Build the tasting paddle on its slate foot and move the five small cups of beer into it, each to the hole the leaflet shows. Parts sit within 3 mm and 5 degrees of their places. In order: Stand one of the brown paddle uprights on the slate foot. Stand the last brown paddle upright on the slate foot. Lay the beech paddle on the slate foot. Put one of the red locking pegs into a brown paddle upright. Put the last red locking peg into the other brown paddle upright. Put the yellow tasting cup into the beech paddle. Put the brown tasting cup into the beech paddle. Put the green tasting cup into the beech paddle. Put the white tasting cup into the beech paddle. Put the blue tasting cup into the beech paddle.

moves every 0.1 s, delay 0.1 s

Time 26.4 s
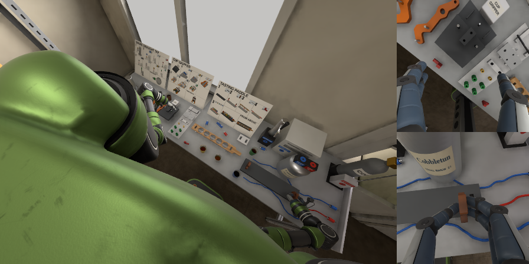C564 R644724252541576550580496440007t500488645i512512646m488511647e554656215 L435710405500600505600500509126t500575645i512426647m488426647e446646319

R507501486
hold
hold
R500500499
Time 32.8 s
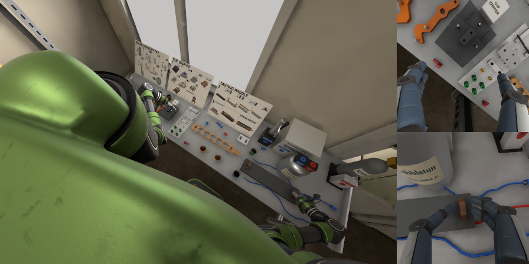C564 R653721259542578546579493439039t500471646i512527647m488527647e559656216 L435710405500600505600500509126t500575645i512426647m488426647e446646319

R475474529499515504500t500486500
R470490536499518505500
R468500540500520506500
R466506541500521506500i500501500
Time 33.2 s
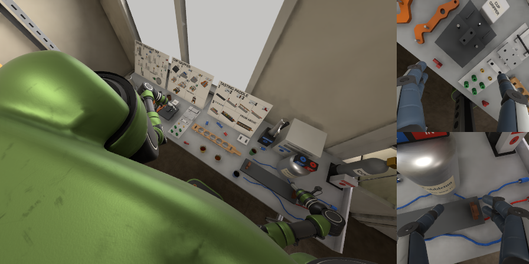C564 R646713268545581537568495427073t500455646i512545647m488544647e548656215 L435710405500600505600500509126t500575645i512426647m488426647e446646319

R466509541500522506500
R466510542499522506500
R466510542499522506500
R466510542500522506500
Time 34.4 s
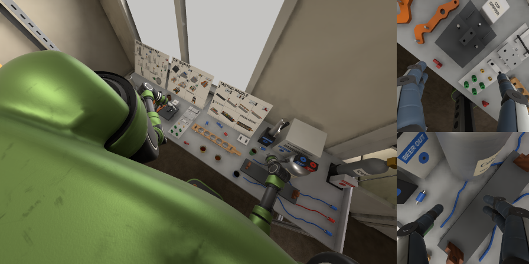C564 R619721302544589506515499401074t500454646i512545647m488545647e548656211 L435710404500600505600500509126t500575645i512426647m488426647e446646319

hold
hold
hold
B500502499
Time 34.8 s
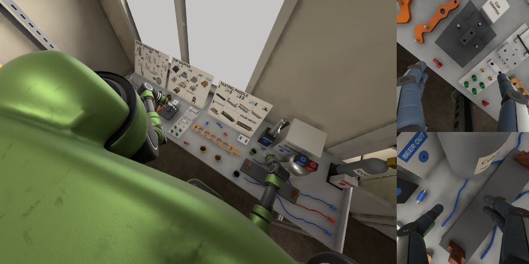C564 R619721302544590506514499401074t500454646i512545647m488545647e548656211 L435710404500600505600500509126t500575645i512426647m488426647e446646319

B500506498
B499513496
B498520493
B498527490
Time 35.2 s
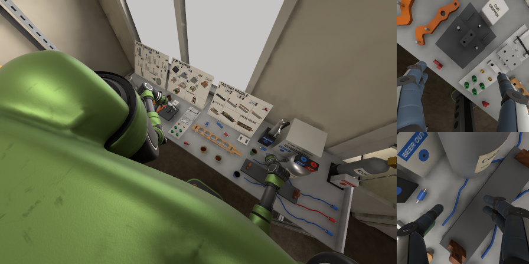C564 R618721302543590506514499401074t500454646i512545647m488545647e547656212 L434710405499600505600500509126t500575645i512426647m488426647e445646320

B498533489
B497539487
B497544485
B497548483
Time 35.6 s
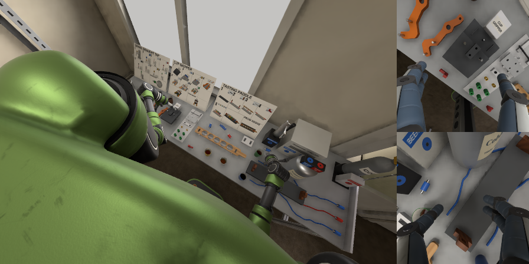C564 R618721302543590506514499401074t500454646i512545647m488545647e548656212 L435710405499600505600500509126t500575645i512426647m488426647e445646319

B497553481
B496557480
B496559479
B496561479
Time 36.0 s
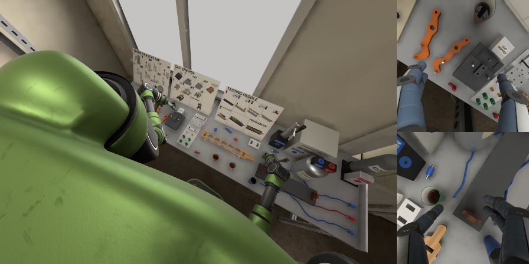C564 R618721302543590506514499401074t500454646i512545647m488545647e545656213 L435710405499600505600500509126t500575645i512426647m488426647e443646321

B496563478
B496564478
B497564478
B497563478
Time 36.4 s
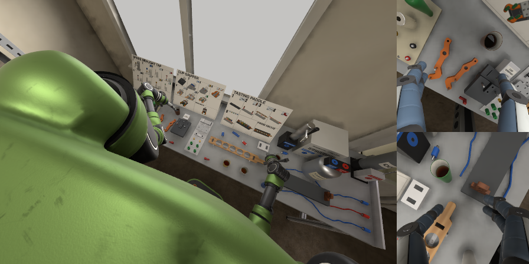C564 R619721302544590506514499401074t500454646i512545647m488545647e545656213 L435710405500600505600500509126t500575645i512426647m488426647e444646322

R501500499 B496561478
B496559479
B497556481
B497552482
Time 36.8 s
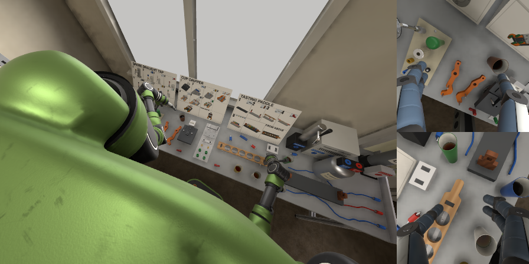C564 R619721302544590506514499401074t500454646i512545647m488545647e546656212 L435710404500600505600500509126t500575645i512426647m488426647e445646321

B497547483
B497542485
B497537487
B497532489
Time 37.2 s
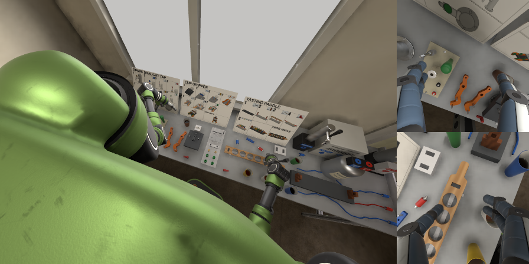C564 R619721302544590506514499401074t500454646i512545647m488545647e547656212 L436710404500600504600500509126t500575645i512426647m488426647e446646319

B498525491
B499518494
B499512496
hold
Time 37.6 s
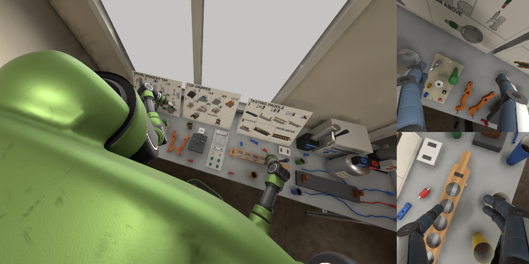C564 R619721302544590506514499401074t500454646i512545647m488545647e549656211 L436710404500600504600500509126t500575645i512426647m488426647e447646319

hold
hold
hold
hold
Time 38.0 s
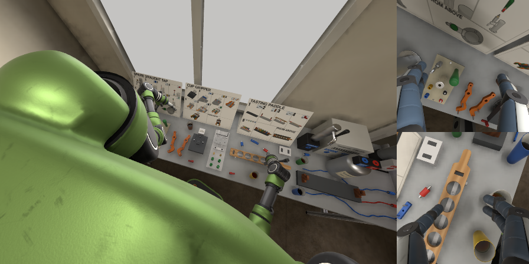C564 R619721302543590506514499401074t500454646i512545647m488545647e548656212 L435710404500600505600500509126t500575645i512426647m488426647e446646319

hold
R498500502500502502500
R498501505500505504500
R497502509501508507500
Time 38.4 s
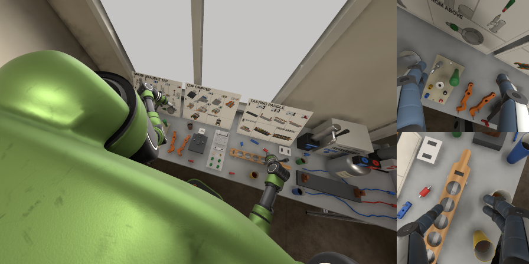C564 R619721302543590505513499401074t500454646i512545647m488545647e549656212 L435710404500600505600500509126t500575645i512426647m488426647e446646319

R495503513501511509500
R493504516501513511500
R491504519501515513500
R491505521501516514500
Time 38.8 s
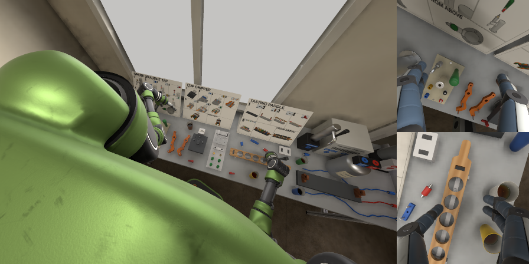C564 R616722307534594501501501400074t500454646i512545647m488545647e552656218 L435710405500600505600500509126t500575645i512426647m488426647e446646319

R491505521501517514500
R492509520501516514500
R492512518501515513500
R493519515501513511500
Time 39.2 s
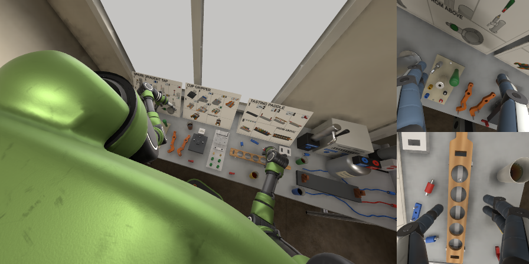C564 R613725314518598497482500402074t500454646i512545647m488545647e557656225 L435710404500600505600500509126t500575645i512426647m488426647e446646319

R495524511501510508500
R496525507501506505500
R498521502
R499513500
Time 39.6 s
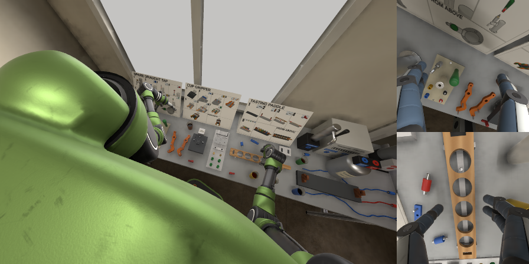C564 R611732318509600496472499404074t500454646i512545647m488545647e559655230 L435710404500600505600500509126t500575645i512426647m488426647e446646319

R500507499
hold
hold
hold
